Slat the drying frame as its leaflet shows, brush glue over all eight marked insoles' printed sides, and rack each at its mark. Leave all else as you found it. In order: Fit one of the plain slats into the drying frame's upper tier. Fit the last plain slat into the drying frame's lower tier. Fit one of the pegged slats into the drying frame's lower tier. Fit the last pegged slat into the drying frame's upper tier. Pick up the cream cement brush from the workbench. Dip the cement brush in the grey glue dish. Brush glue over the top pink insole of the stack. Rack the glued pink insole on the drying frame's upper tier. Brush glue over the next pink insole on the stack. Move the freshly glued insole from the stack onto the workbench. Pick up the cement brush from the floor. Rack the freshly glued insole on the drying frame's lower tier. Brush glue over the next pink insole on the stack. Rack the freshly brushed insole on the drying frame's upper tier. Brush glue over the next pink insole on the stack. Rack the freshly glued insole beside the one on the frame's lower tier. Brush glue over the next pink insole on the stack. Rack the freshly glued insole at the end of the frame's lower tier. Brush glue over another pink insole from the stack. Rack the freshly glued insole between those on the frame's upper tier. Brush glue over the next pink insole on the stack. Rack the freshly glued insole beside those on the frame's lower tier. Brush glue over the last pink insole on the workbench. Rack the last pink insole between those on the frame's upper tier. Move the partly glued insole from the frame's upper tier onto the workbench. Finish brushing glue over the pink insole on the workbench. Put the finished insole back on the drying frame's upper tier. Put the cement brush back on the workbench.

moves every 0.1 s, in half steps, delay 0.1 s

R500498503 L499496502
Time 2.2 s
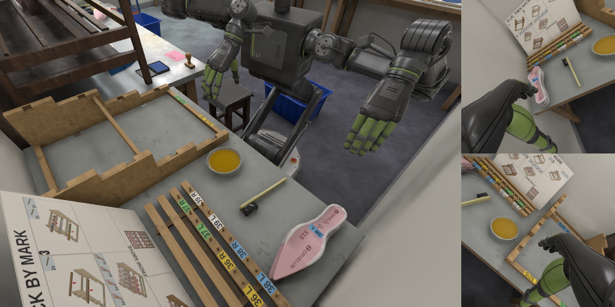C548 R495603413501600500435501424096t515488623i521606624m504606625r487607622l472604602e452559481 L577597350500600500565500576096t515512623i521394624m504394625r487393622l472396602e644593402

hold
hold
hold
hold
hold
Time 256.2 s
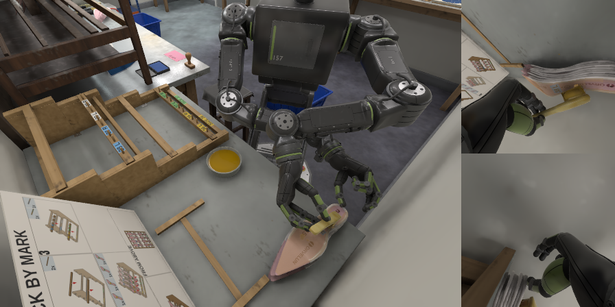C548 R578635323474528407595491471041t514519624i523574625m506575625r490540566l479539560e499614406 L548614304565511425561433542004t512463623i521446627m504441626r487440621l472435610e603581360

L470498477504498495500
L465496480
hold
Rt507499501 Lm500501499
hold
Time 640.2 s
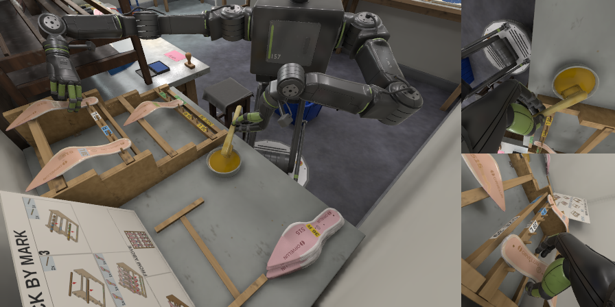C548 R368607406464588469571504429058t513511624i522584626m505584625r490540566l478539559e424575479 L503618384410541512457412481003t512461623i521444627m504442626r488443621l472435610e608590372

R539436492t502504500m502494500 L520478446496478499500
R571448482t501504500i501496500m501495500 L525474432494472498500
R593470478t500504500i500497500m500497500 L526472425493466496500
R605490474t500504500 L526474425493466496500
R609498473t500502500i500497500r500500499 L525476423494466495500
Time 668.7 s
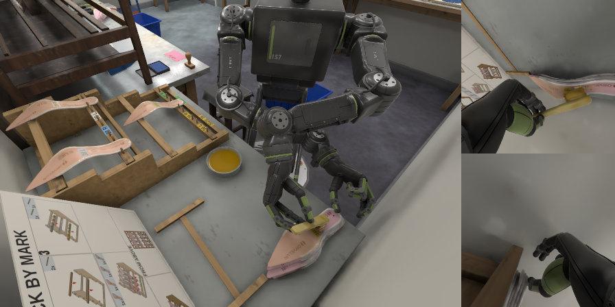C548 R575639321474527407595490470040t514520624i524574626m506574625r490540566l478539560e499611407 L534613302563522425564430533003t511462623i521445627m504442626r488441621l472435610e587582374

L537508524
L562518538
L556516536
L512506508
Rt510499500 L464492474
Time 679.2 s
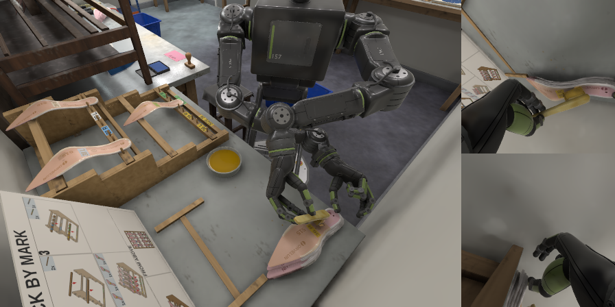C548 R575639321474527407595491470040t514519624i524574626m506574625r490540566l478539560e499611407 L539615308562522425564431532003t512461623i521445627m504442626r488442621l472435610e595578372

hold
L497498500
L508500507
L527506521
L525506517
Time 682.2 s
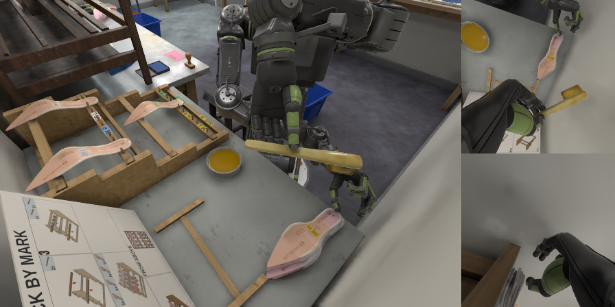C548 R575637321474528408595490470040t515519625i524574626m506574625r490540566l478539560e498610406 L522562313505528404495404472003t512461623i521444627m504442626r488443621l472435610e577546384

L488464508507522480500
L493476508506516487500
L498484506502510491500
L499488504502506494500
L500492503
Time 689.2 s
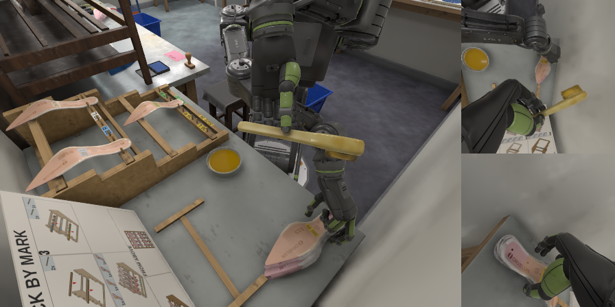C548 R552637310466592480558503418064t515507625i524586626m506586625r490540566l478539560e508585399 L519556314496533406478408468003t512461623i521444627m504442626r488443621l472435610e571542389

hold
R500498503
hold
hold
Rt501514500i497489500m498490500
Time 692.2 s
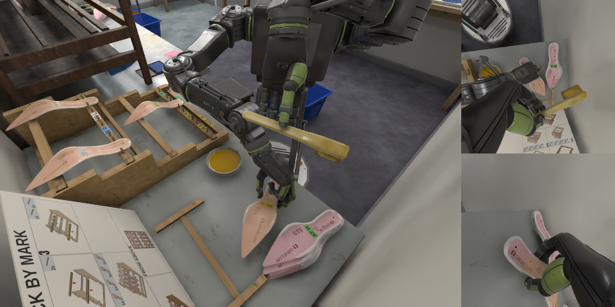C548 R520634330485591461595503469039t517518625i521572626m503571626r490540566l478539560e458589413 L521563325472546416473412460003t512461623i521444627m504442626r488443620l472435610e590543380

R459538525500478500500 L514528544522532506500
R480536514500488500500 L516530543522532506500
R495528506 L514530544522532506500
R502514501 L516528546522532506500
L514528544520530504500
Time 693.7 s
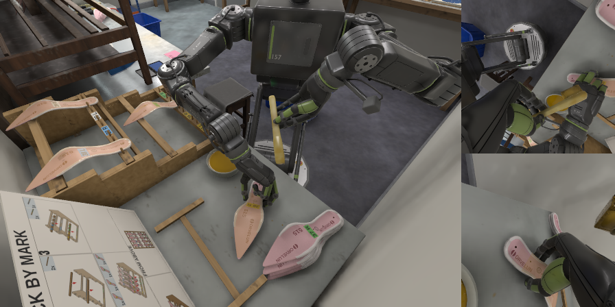C548 R515643334489591459598503479039t517518625i521572626m503571626r490540566l478539560e455594418 L529597361412547494460420454003t512461623i521444627m504442626r488443620l472435610e627579373

L515558532506522529500
R500498503 L513558530506522529500
L512560529506522529500
L510564525505520528500
L503560508503512518500
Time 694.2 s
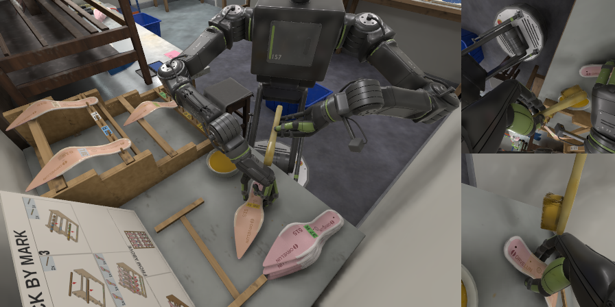C548 R515643334489591459598503479039t517518625i521572626m503571626r490540566l478539560e455594418 L532613369404521515474414456003t512461623i521444627m504442626r488443620l472435610e639598380

L497548495
L494528495499502502500
hold
hold
hold
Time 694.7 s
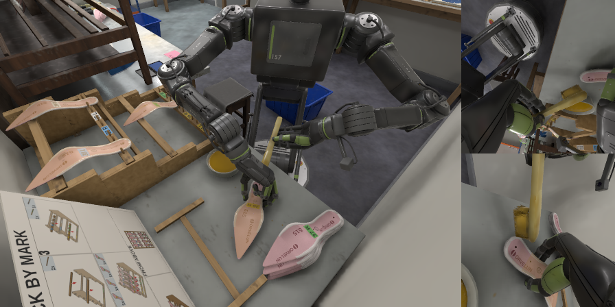C548 R515643334489591459598503479039t517518625i521572626m503571626r490540566l478539560e455594418 L532620369403518518476413457003t512461623i521444627m504442626r488443620l472435610e639602382

hold
hold
L500498500
hold
L499496502
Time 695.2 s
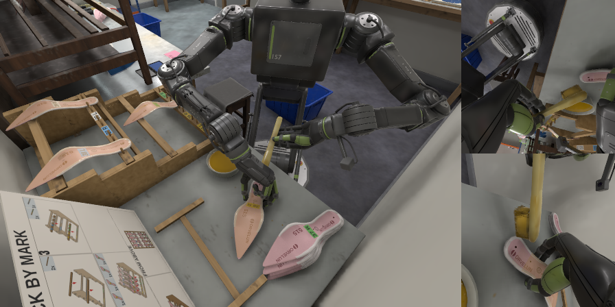C548 R515643334489591459598503479039t517518625i521572626m503571626r490540566l478539560e455594418 L532620368403518518476413457003t512461623i521444627m504442626r488443620l472435610e639602382

hold
hold
hold
hold
hold
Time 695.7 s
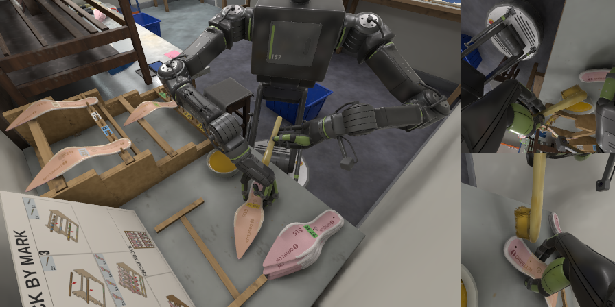C548 R515643334489591459598503479039t517518625i521572626m503571626r490540566l478539560e455594418 L532620368403518518476413457003t512461623i521444627m504442626r488443620l472435610e639602381

hold
hold
hold
hold
hold
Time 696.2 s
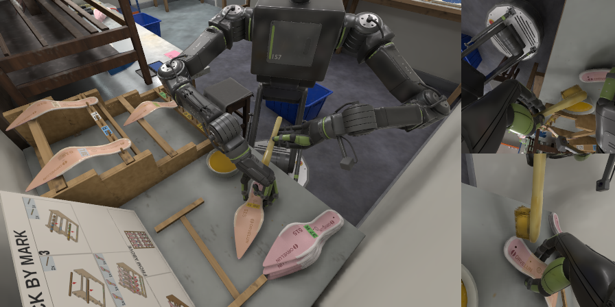C548 R515643334489591459598503479039t517518625i521572626m503571626r490540566l478539560e455594418 L532620368403518518476413457003t512461623i521444627m504442626r488443620l472435610e639602381

hold
hold
hold
L498502485501500498500
L493506465502500494500
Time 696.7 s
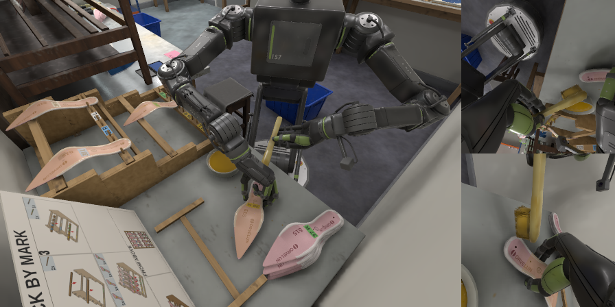C548 R515643334489591459598503479039t517518625i521572626m503571626r490540566l478539560e455594418 L531620367403519518475413456003t512461623i521444627m504442626r488443620l472435610e638602381

L488510447501500493500
L483512437501498493500
L484510446
L489506464
L497514492
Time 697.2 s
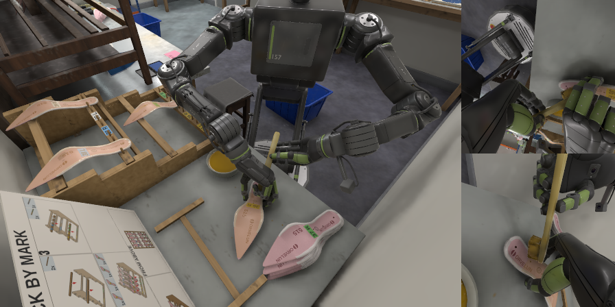C548 R515643334489591460598503479039t517518625i521572626m503571626r490540566l478539560e455594418 L528624353404523518471415455003t512461623i521444627m504442626r488443620l472435610e628600377

L505522518
L514520539
L519510551
L519502554501500498500
L516498549
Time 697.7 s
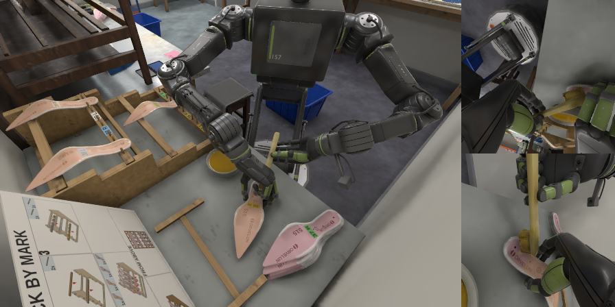C548 R515643334489591459598503479039t517518625i521572626m503571626r490540566l478539560e455594418 L531628362404523517471415455003t512461623i521445627m504442626r488442621l472435610e635604381

L504496517
L492492479
L479480442
L474476427
L485494460
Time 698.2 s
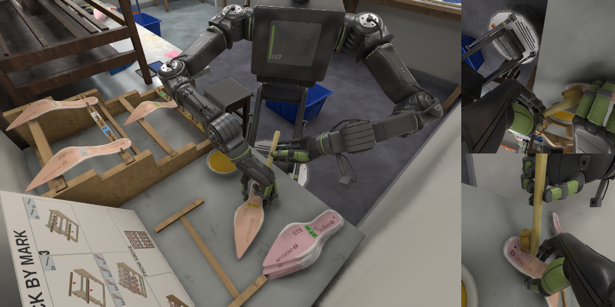C548 R515643334489591460598503479039t517518625i521572626m503571626r490540566l478539560e455594418 L529625354404523518471416455003t512461623i521444627m504442626r488443621l472435610e629601378

L500514506
L512518537
L519508551
L521502555
L516498549
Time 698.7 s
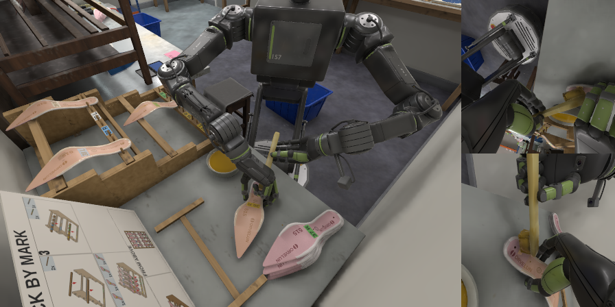C548 R515643334489591459598503479039t517518625i521572626m503571626r490540566l478539560e455594418 L531628363404523517471415455003t512461623i521445627m504442626r488442621l472435610e635604381

L504496517
L492492479
L479482442
L472476425
L484492457
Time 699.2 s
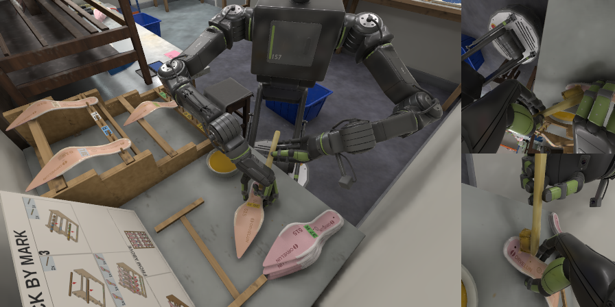C548 R515643334489591459598503479039t517518625i521572626m503571626r490540566l478539560e455594418 L528625354404523518471416455003t512461623i521444627m504442626r488443621l472435610e629601378

L500514506
L514518539
L519510551
L521502555
L516498549
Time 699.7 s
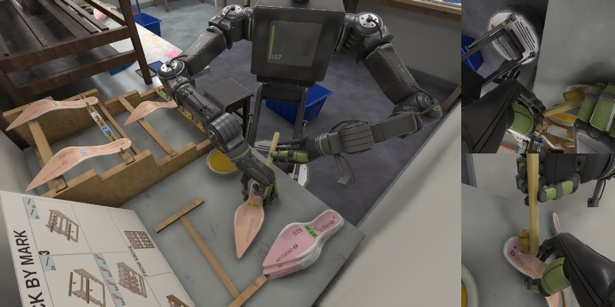C548 R515643334489591459598503479039t517518625i521572626m503571626r490540566l478539560e455594418 L531628362404523517471415455003t512461623i521445627m504442626r488442621l472435610e635604381

L504496517
L492492479
L479482442
L474474424
L481480449
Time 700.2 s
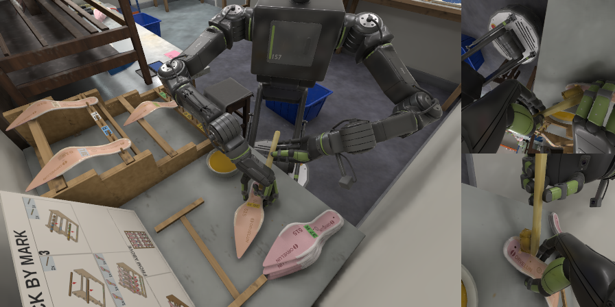C548 R515643334489591459598503479039t517518625i521572626m503571626r490540566l478539560e455594418 L529625354404523518471416455003t512461623i521444627m504442626r488443621l472435610e629601378

hold
L500496503
hold
hold
L504512511
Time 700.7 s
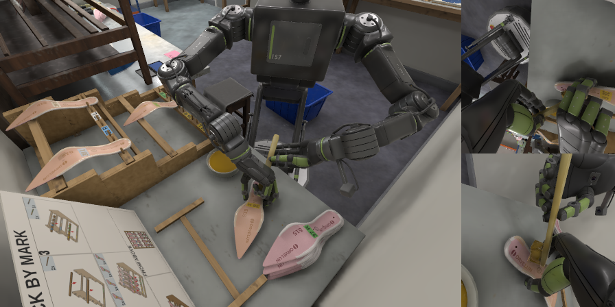C548 R515643334489591459598503479039t517518625i521572626m503571626r490540566l478539560e455594418 L528624352404524518471416455003t512461623i521444627m504442626r488443621l472435610e627600377

L507522522
L514520539e530506511
L519510551e538506514
L519502557
L516498549
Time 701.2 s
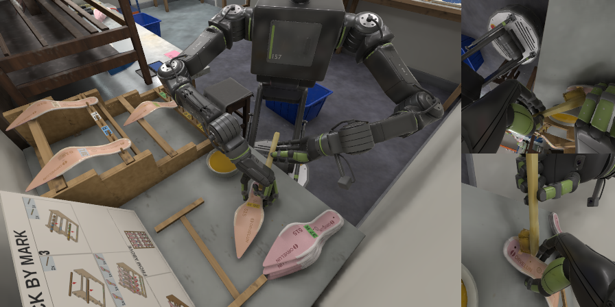C548 R515643334489591459598503479039t517518625i521572626m503571626r490540566l478539560e455594418 L531628363404523517471415455003t512461623i521445627m504442626r488442621l472435610e635603381

L504496517
L492492479
L479480442
L474474427
L484492457
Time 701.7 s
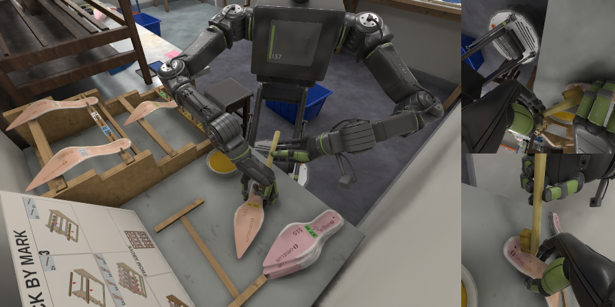C548 R515643334489591460598503479039t517518625i521572626m503571626r490540566l478539560e455594418 L529625355404523518471416455003t512461623i521444627m504442626r488443621l472435610e629601378

L500516503
L514518539
L519508554
L519502557
L518498550
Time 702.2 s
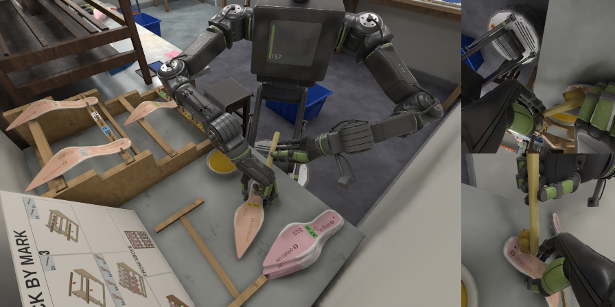C548 R515643334489591459598503479039t517518625i521572626m503571626r490540566l478539560e455594418 L531628363404523517471415455003t512461623i521445627m504442626r488442621l472435610e635603381

L509496529
L497490503
L481480476
L466474457
L457482449
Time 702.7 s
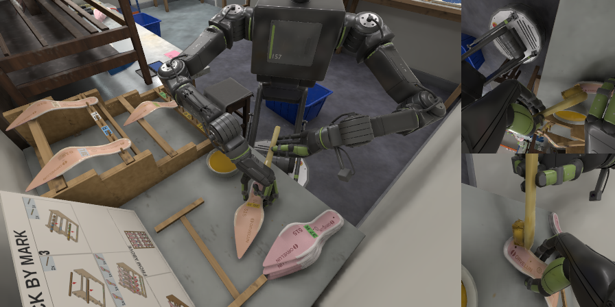C548 R515643334489591459598503479038t517518625i521571626m503571626r490540566l478539560e455594418 L529624361404523518471416455003t512461623i521444627m504442626r488443621l472435610e632602379

L460496449
L479512476
L499522513
L515518540
L521510552
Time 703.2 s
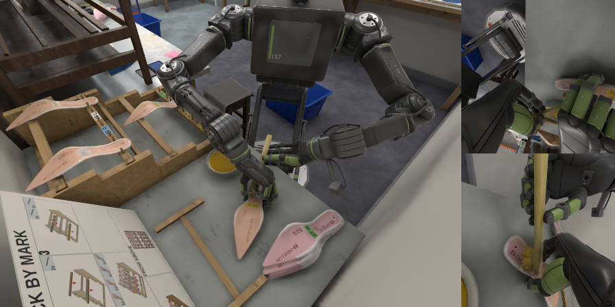C548 R515643334489591459598503479038t517518625i521571626m503571625r490540566l478539560e455594418 L524627358404523518471415455003t512461623i521445627m504442626r488442621l472435610e627603378

L519502557
L516498549
Rt497495500m501511502 L505496518
Rt497493500m502513503 L492494479
Rt496491500m503513503 L478482441
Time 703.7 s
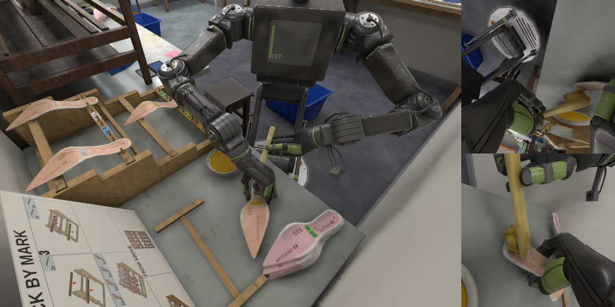C548 R515643334489591459598503479034t515521624i521569625m504572625r490540566l478539560e455594418 L527627365404523518471415455003t511461623i521445627m504442626r488441621l472435610e632604380

Rt497494501m500503501 L474476424
Rt499500501m499497500 L484492457
Rt501504500m498495499 L502514504
Rt502506500m499496499 L510516528
Rt502504499
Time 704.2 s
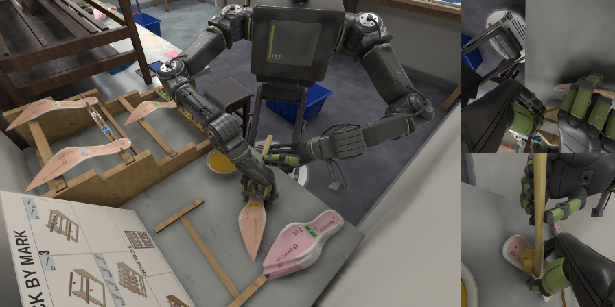C548 R515643334489591459598503479035t514519625i521567625m504572626r490540566l478539560e455594418 L524627357404523518471416455003t511461623i521445627m504442626r488442621l472435610e627602378

Rt502505499 L502500507
Rt502506499
Rt502507499
Rt501507499
hold
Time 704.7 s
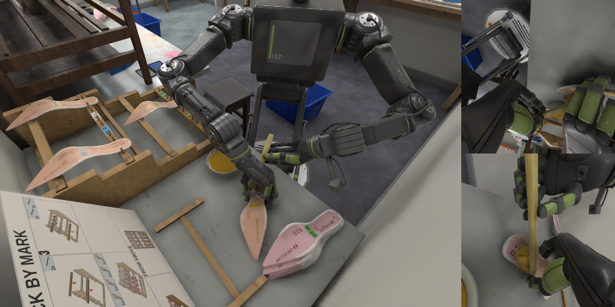C548 R515643334489591459598503479031t515523624i521568625m504572625r490540566l478539560e455594418 L524627358404523518471415455003t511461623i521445627m504442626r488441621l472435610e627603378

hold
Rt501504500
hold
hold
hold
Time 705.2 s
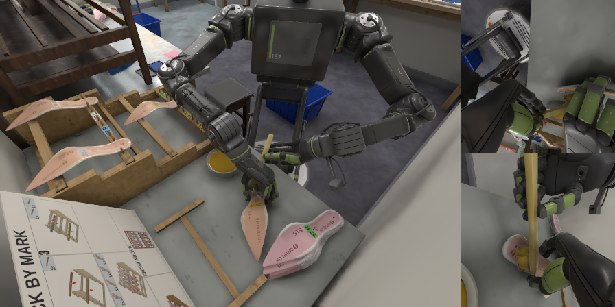C548 R515643334489591459598503479031t515524625i521568625m504572625r490540566l478539560e455594418 L524627358404523518471415455003t511461623i521445627m504442626r488441621l472435610e627603378

hold
hold
hold
hold
hold
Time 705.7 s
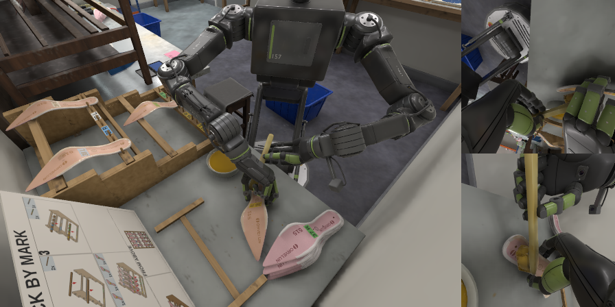C548 R515643334489591459598503479031t515524625i521568625m504572625r490540566l478539560e455594418 L524627358404523518471415455003t511461623i521445627m504442626r488441621l472435610e627603378

hold
hold
hold
hold
hold
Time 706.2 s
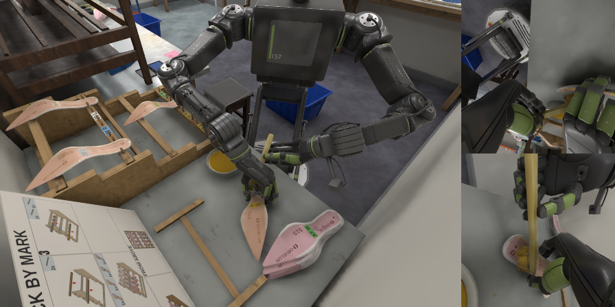C548 R515643334489591459598503479031t515524625i521568625m504572625r490540566l478539560e455594418 L524627358404523518471415455003t511461623i521445627m504442626r488441621l472435610e627603378

hold
hold
hold
hold
hold
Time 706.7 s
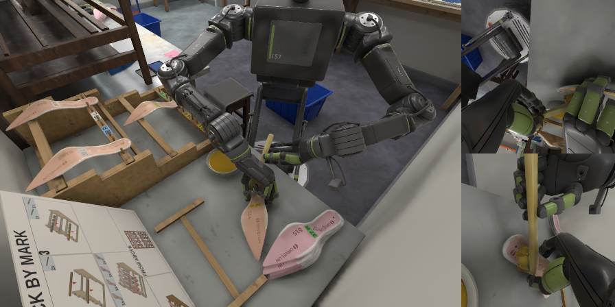C548 R515643334489591459598503479031t515524625i521568625m504572625r490540566l478539560e455594418 L524627358404523518471415455003t511461623i521445627m504442626r488441621l472435610e627603378

hold
hold
hold
hold
hold
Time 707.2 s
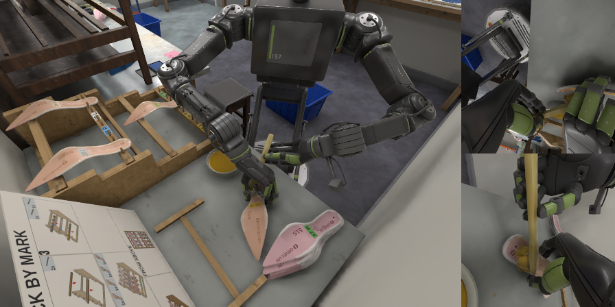C548 R515643334489591459598503479031t515524625i521568625m504572625r490540566l478539560e455594418 L524627358404523518471415455003t511461623i521445627m504442626r488441621l472435610e627603378

hold
hold
hold
L500486506
L502474513
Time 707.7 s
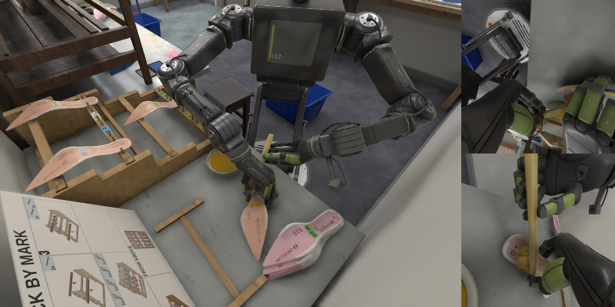C548 R515643334489591459598503479031t515524625i521568625m504572625r490540566l478539560e455594418 L524627358404523518471416455003t511461623i521445627m504442626r488442621l472435610e627602378

L508470528
Rt500496500 L514470542
Rt499493500 L522474554
Rt499493500 L522482548
Rt500498500 L512492526
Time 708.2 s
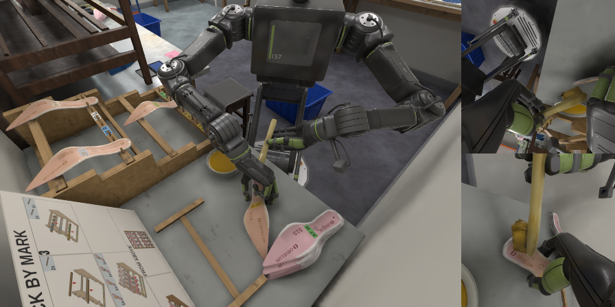C548 R515643334489591459598503479033t515521624i521566625m504572625r490540566l478539560e455594418 L528620368404523517471415455003t512461623i521444627m504442626r488443621l472435610e635601379

Rt500501500
hold
hold
Rt500501500
hold
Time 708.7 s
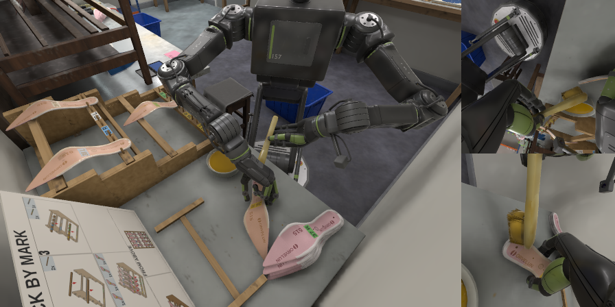C548 R515643334489591459598503479032t515522624i521566625m504572625r490540566l478539560e455594418 L529620369404523518471416455003t512461623i521444627m504442626r488443621l472435610e635601380

hold
hold
hold
hold
hold
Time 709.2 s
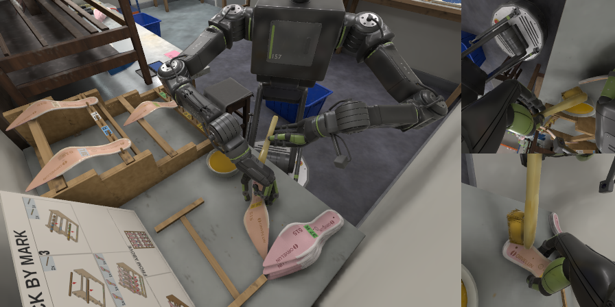C548 R515643334489591459598503479032t515522624i521566625m504572625r490540566l478539560e455594418 L529620369404523518471416455003t512461623i521444627m504442626r488443621l472435610e635601380

hold
hold
hold
hold
hold
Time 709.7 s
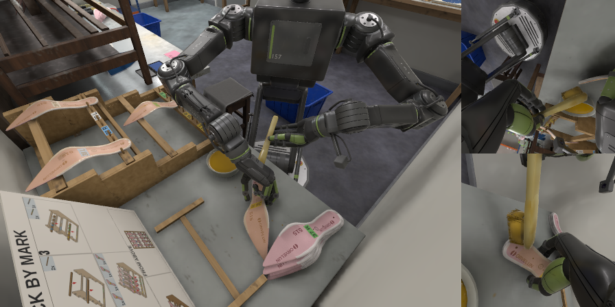C548 R515643334489591459598503479032t515522624i521566625m504572625r490540566l478539560e455594418 L529620369404523518471416455003t512461623i521444627m504442626r488443621l472435610e635601380

hold
hold
hold
hold
hold
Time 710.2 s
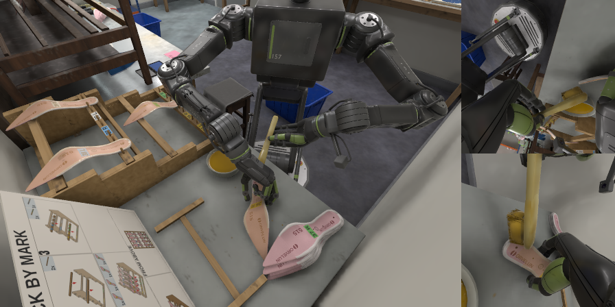C548 R515643334489591459598503479032t515522624i521566625m504572625r490540566l478539560e455594418 L529620369404523518471416455003t512461623i521444627m504442626r488443621l472435610e635601380

hold
hold
hold
hold
hold
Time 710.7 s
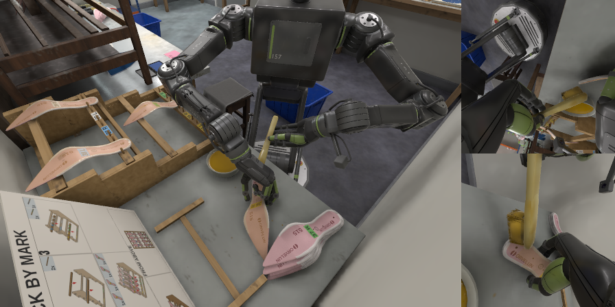C548 R515643334489591459598503479032t515522624i521566625m504572625r490540566l478539560e455594418 L529620369404523518471416455003t512461623i521444627m504442626r488443621l472435610e635601380

Rt499496500i500504500m500504500
Rt498487500i499511501m500510500
Ri499512501
Ri500512501m500510500
Ri500511500m500509500
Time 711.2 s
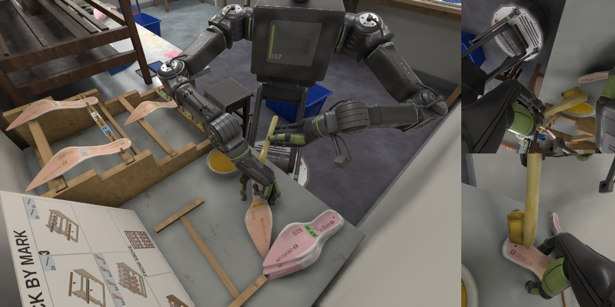C548 R515643334489591459598503479055t513510624i520578626m504582625r490540566l478539560e455594418 L529620369404523518471416455003t512461623i521444627m504442626r488443621l472435610e635601380

Rt500499500i501510499
hold
Rm500501500
hold
hold
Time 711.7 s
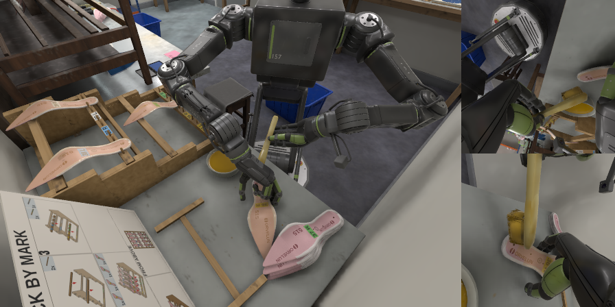C548 R515643334489591459598503479064t513509624i521588625m504588625r490540566l478539560e455594418 L529620369404523518471416455003t512461623i521444627m504442626r488443621l472435610e635601380

hold
hold
hold
hold
hold
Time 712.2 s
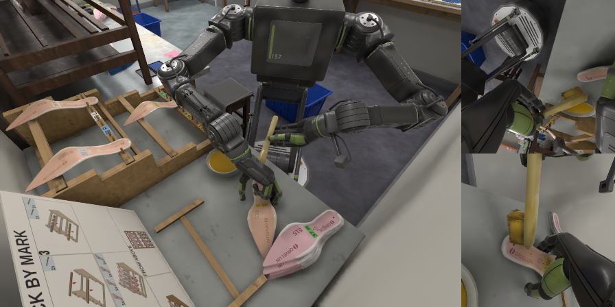C548 R515643334489591459598503479064t513509624i521588625m504588625r490540566l478539560e455594418 L529620369404523518471416455003t512461623i521444627m504442626r488443621l472435610e635601380

hold
hold
hold
hold
hold
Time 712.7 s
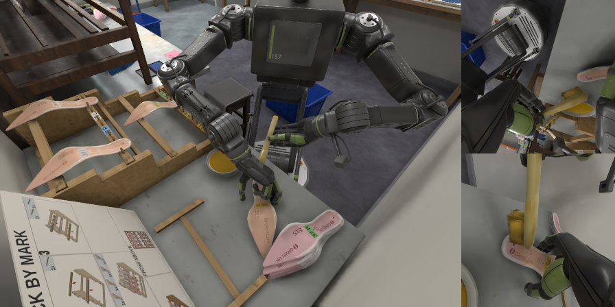C548 R515643334489591459598503479064t513509624i521588625m504588625r490540566l478539560e455594418 L529620369404523518471416455003t512461623i521444627m504442626r488443621l472435610e635601380

hold
hold
hold
hold
hold
